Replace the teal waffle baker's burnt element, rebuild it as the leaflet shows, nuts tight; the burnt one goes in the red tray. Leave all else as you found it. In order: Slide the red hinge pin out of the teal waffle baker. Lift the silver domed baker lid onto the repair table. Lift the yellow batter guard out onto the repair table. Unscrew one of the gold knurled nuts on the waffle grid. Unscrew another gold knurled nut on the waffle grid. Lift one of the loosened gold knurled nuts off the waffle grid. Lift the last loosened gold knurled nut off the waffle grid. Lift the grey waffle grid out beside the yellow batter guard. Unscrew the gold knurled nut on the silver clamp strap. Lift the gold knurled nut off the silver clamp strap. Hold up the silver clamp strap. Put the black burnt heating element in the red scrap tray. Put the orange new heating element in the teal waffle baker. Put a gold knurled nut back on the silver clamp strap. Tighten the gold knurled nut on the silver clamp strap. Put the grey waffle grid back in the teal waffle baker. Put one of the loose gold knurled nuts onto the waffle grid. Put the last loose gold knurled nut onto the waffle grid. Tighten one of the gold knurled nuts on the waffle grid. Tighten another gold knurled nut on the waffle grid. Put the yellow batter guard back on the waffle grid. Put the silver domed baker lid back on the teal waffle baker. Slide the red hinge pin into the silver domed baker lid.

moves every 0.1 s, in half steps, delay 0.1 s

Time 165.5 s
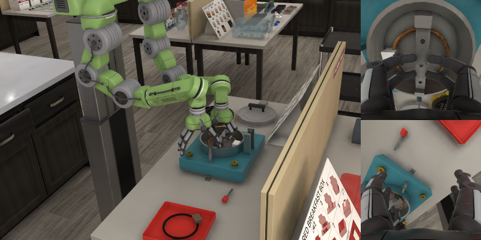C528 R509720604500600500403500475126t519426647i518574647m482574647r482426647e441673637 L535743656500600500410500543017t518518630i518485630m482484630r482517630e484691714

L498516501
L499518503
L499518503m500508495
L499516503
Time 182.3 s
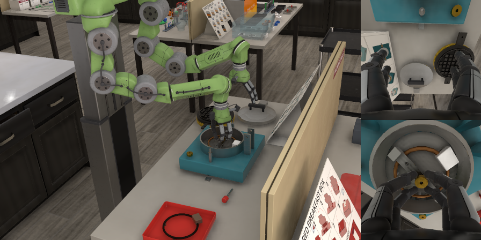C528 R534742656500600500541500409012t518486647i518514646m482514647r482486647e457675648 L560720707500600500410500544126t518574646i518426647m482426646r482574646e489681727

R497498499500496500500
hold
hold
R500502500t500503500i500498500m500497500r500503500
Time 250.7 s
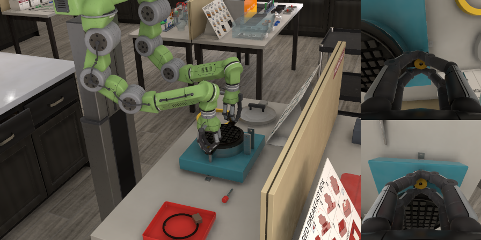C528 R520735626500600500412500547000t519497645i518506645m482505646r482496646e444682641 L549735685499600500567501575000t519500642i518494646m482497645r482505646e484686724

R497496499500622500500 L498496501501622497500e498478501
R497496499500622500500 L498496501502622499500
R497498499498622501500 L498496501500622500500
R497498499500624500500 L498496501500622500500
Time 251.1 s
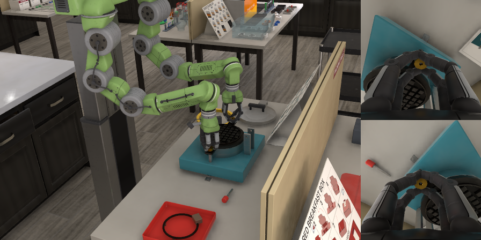C528 R520735626500600500480500598000t519497645i518506645m482505646r482496646e445685641 L549736685499600501600501495000t519500642i518493647m482497645r482505646e483682724

R497496499500624500500 L498496501499622498500
R497498499500622500500 L498496501499622498500
R497498499500622500500 L498496501500622500500
R497496499500622500500 L500496500500622500500
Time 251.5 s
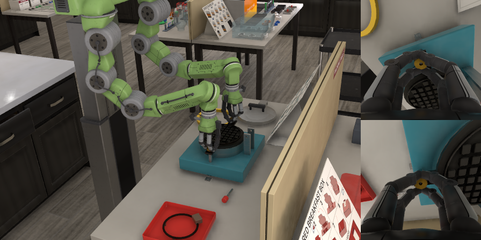C528 R520735626500600500564500577000t519497645i518506645m482505646r482496646e446688640 L549736685500600500559500419000t519500642i518493647m482497645r482505646e483679724

R496498500500622500500 L499496498500622500500
R496498500500622500500 L498496501499624498500
R497498499500622500500 L498496501499624498500
R497498499500622500500 L497498499500622500500
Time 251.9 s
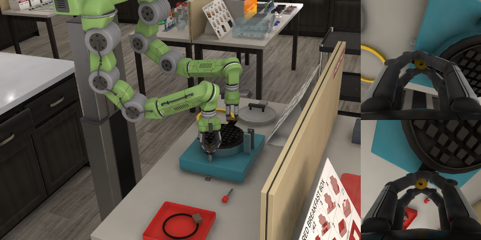C528 R520735626500600500600500499000t519497645i518506645m482505646r482496646e446691640 L549736685500600501474501403000t519500642i518493647m482497645r482505646e482676724

R496498500500616500500 L497498499500614500500
R496496500500574500500 L497496499500574500500
R498496501502528499500
L497496499500504500500
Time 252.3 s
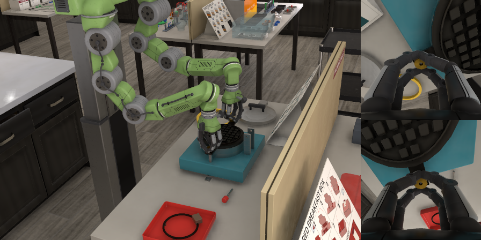C528 R520735626500600500572500431000t519497645i518506645m482505646r482496646e447693640 L549736685500600500415500447000t519500642i518493647m482497645r482505646e482673724

Rt499532476i500455461m500455460r500546459
Rt499531476i500455462m500455461r500545460
R498498501500500500500
R496496502t499528479i500459467m500459466r500542465 Lt499476483i500545461m500541464r500456461
R496494502500498500500t499514491i500475485m500475484r500524484 L497494499500498500500t499489494i500528481m500525484r500473482
R497494499500496500500t499496499i500499498m500499497r500500497 L497494499500496500500t499507503i500503497m500500499r500498497
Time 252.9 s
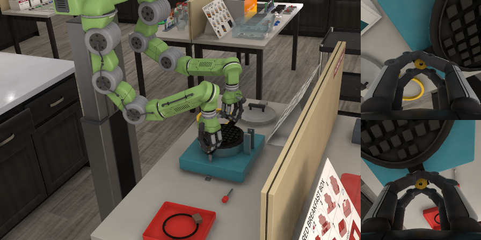C528 R520735626500600501571501429000t519497645i518506645m482505646r482496646e447693640 L549736685500600500414500449000t519500642i518493647m482497645r482505646e482673724

Rt499490501i500508501m500508500r500490500 Lt499513505i500493500m500488503r500509501
R496496502500472500500m500508501 L497494499500472500500r500509501
R496496502500430500500t499493502i500508502r500492502e498486501 L497496499500428500500t500510503m500488502r500509501e504502498
R496500500500398500500t500497501i500504501r500495501 L497500499500396500500m500492501r500507501
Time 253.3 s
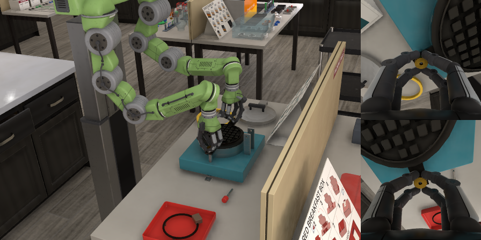C528 R520735626500600500573501432003t519490646i518509645m482509645r482491645e447693640 L549735685500600500416500446002t519508645i518491646m482493645r482508645e482673724

R497500499500388500500t500499500r500498500 L497500499500388500500t500501500m500498500r500502500
R500500500500386500500 L498498501500386500500
R501500502500386500500r500501500 L498500501500386500500m500502500r500499500
R498498501500386500500 L498500501500386500500
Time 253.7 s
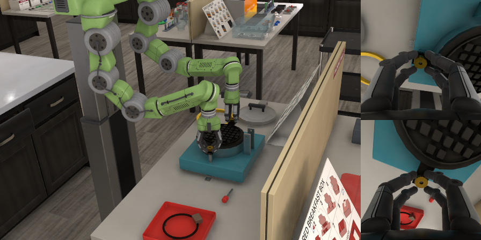C528 R520735626499600500600501508012t518486646i518514647m482514647r482485646e446690640 L549735685500600500483500401012t518515647i518486647m482485647r482515647e483675724

R496498502500386500500 L498498501500386500500r500499500
R496498502500386500500 L496498502500386500500
R497500499500386500500 L496498502500386500500
R498498501500388500500 L498500501500386500500
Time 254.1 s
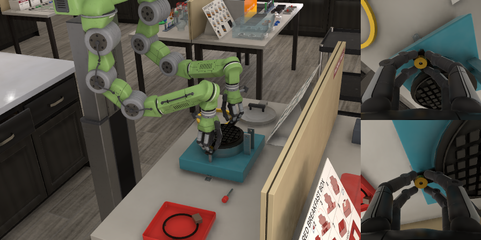C528 R520735626499600500561501579012t518486646i518514647m482514647r482486647e446688640 L549735685500600500561500421012t518514647i518486647m482486647r482514647e483679724

R498498501500388500500 L498500501500386500500
R498498501500386500500 L498498501500388500500
R498500501500386500500e497480499 L498498501500388500500
R498498501500386500500 L498498501500386500500
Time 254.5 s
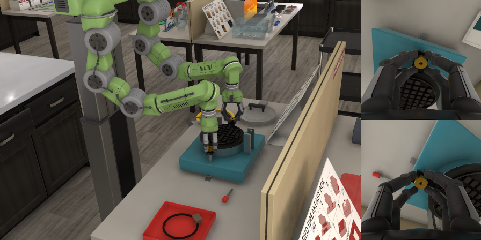C528 R520735626500600500484500599012t518486646i518514647m482514647r482486647e445685640 L549735685500600500600500492012t518514647i518486647m482486647r482514646e483683724

R498498501500386500500 L498500501501386502500
R497498499500388500500 L498500501500386500500
R498500501500386500500 L497500499500386500500
R498498501500386500500 L497498499500386500500e504506498
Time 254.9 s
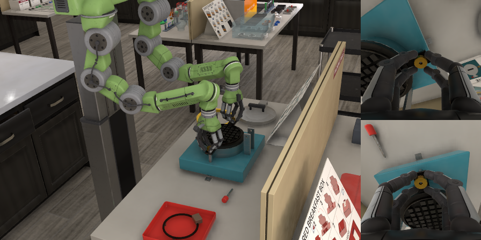C528 R520735626500600500422500563012t518486646i518514647m482514647r482486647e445682641 L549735685500600500580500560012t518514647i518486647m482486647r482514646e484686724

R498498501500386500500 L498498501500388500500
R498498501502388499500 L498498501500388500500
R497500499501386497500 L498498501500386500500
R497500499499386498500 L498500501500386500500
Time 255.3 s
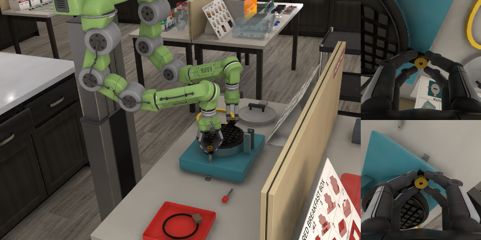C528 R520735626500600500403500476012t518486646i518514647m482514647r482486647e444679641 L549735685500600500500500600012t518514647i518486647m482486647r482514646e484688723

R498498501500386500500 L498498501500386500500
R498498501500412500500 L498498501500412500500
R498498501500456500500 L498498501499454498500
R498498501500488500500
